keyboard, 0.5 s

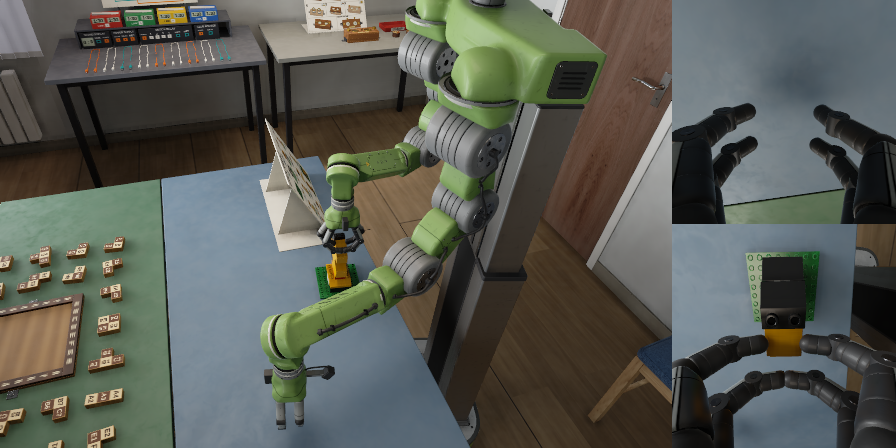R 37 904 953, 1 100 -7, 99 0 16, 25, tips 19 -20 131, 18 21 130, -18 6 130, -18 -6 130. L -74 957 516, 0 100 1, 6 1 -100, 54, tips 19 35 146, 18 -35 146, -18 -35 147, -18 35 146. Base. Camera 1074, 2 65 76, 100 -2 0

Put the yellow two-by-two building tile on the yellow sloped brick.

R> d1 f9 x15 thumb -1 8 -6 index 0 -11 -7 middle 0 -10 -9 ring 0 10 -9 L> d1
